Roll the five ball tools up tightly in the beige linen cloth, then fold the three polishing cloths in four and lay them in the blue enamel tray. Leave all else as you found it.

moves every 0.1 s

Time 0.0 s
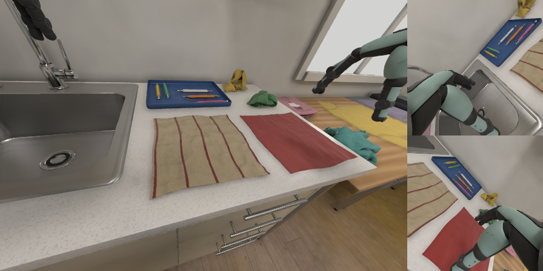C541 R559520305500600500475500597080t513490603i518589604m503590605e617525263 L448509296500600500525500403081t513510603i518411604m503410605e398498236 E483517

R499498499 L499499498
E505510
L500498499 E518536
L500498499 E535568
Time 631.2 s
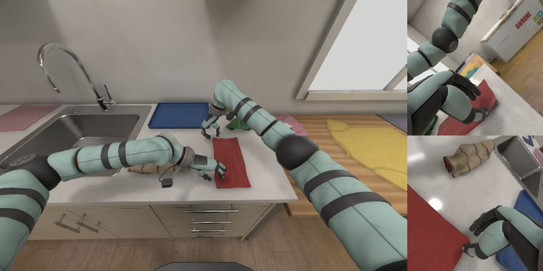C544 R508604362534594499406534503025t512521604i517558605m503559605e555567304 L506604310534594500406534499025t512479604i518442605m503442605e399572294 E500535

R517490494500511505500t500498500i500502500m500502500 L500491504497488503500t500502500i500498500m500498500
R519490494500512505500i500501500m500501500 L500491505497487504500i500499500m500499500
R519490494499512505500 L499491506498487505500m500499500
R519490494499512505500e521507495 L498491506498487504500t500501500i500499500m500499500
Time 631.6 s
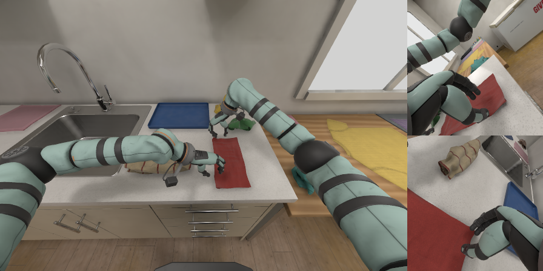C544 R515601359526596493406526520028t512519604i518560605m503560605e567570303 L505601313528596502406528480028t512481604i518440605m503440605e399566296 E500535

R518490495500512505500t500499500i500501500m500501500 L498491506497487504500
R517491495500512504500 L498491505497487504500t500501500
R518490494499512504500 L499491505497487504500
R518490494499512505500 L499492505497487504500
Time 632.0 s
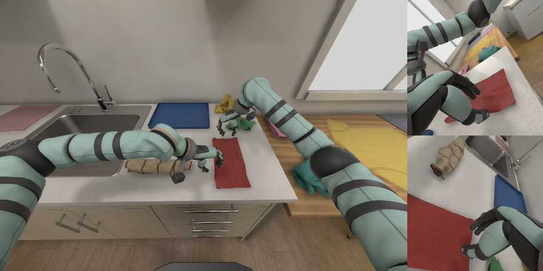C544 R523597357517598489410520538030t512518604i518561605m503561605e578572299 L504598316521598502411521460030t512482604i518439605m503439605e400562298 E500535

R518490494500512505500t501499500 L498491505498487504500
R518491494500512505500 L498491506498488504500
R517493492500513504500 L499493508497487503500
R515497487501515504500 L501496511497486502500
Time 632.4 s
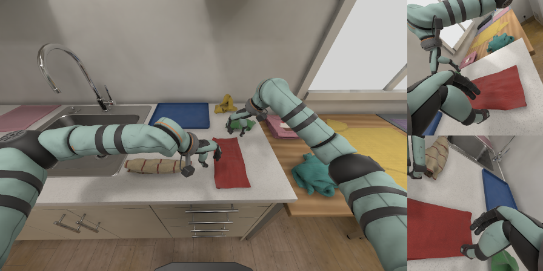C544 R531594354506599487419513557030t513518604i518561605m503561605e588574295 L503595321515599502421513440030t512482604i518439605m503439605e403557300 E500535

R513499484502516504500 L502499512497486501500
R512499483503516503500 L503499513497486501500
R512500483503516503500 L503498514498485502500
R513500483502516504500 L502498513498485502500
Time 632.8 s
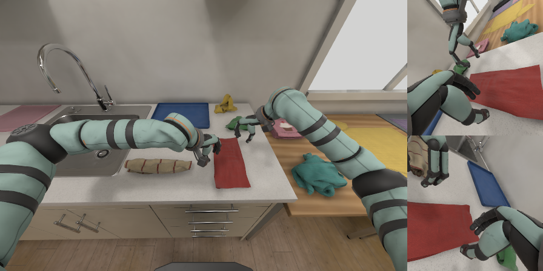C544 R536594348499600491433506574030t513518604i518561605m503561605e599577286 L504595326513599500434509425030t512482604i518439605m503439605e408555302 E500535

R513499483502516504500 L502499513498486501500
R512499482503516503500e517506482 L502499514498486501500
R511500483503517503500 L502498513497485501500
R512500483502517504500 L501498513497485501500
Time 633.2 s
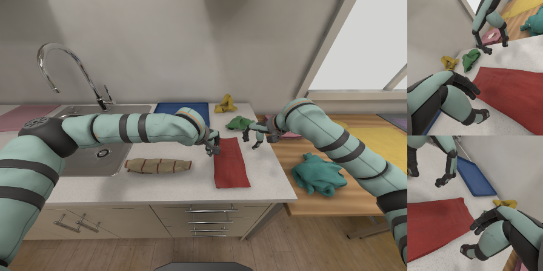C544 R542595340491600497458499591030t513518604i518561605m503561605e608579277 L505595334511599498455504411030t512482604i518439605m503439605e414552304 E500535

R509499487501511503500 L501498509499490501500
R503499494500504501500 L500498503
L499499500500499500500
R498499499500500499500
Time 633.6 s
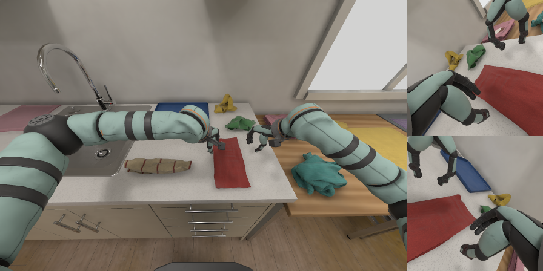C544 R543595337489599499464497593030t513518604i518561605m503561605e611579273 L505595336511599498462502408030t512482604i518439605m503439605e417551305 E500535

hold
R499498499
hold
hold
L500498498
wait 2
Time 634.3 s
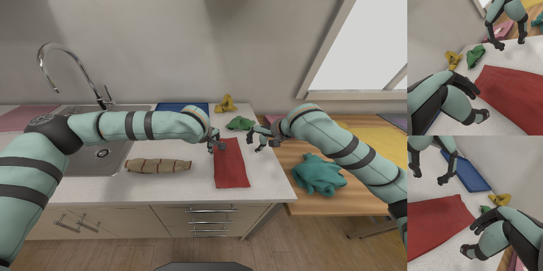C544 R543595337489599499464497593030t513518604i518561605m503561605e611578273 L506595335511599498461503408030t512482604i518439605m503439605e417551305 E500535

R499499499 L499500499
R495504499 L501504499500499500500
R490509499501499499500 L503509500501498501500
R488511500 L504511501501498502500
